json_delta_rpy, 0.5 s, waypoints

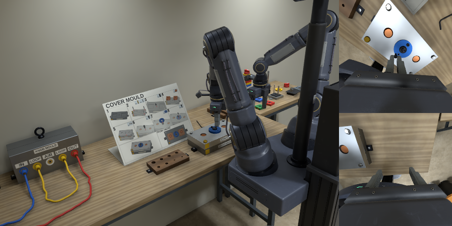R 319 -158 134, 0 0 -100, 1 -100 0, 77. L 352 90 118, 0 1 -100, 61 -79 -1, 8. Base. Camera -566 901 732, 78 -47 -41, -54 -84 -7

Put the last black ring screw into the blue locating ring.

{"right": {"position": {"x": -0.5, "y": 0.7, "z": -0.1}, "rotation": {"roll": 0.1, "pitch": -0.1, "yaw": 0.1}}, "left": {"position": {"x": -0.4, "y": -11.7, "z": -8.0}, "rotation": {"roll": -0.4, "pitch": -0.1, "yaw": 0.5}, "grip": 0.00}, "base": {"forward": 0.0, "left": 0.2, "turn_left": 0.0}}
